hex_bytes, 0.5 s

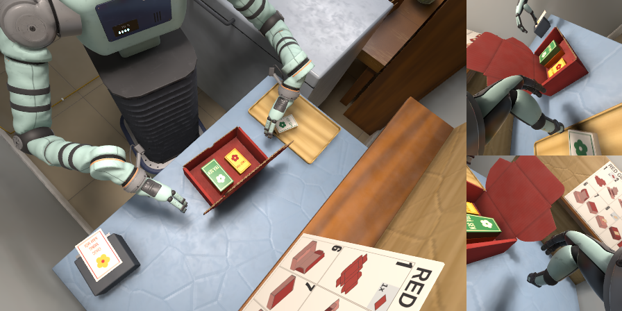R -91 767 155, 33 93 -18, 82 -37 -43, 51, tips 12 7 104, 18 72 105, 3 72 105. L 205 803 421, 12 99 -10, 48 3 88, 67, tips 13 1 105, 18 -79 105, 3 -79 105. Base. Camera 903, 9 93 36, 100 -9 0

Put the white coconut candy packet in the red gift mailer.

8008008008008008005AA80080080080080080080080080074898184E79F8A73832B7800800800800800800800800800800800800
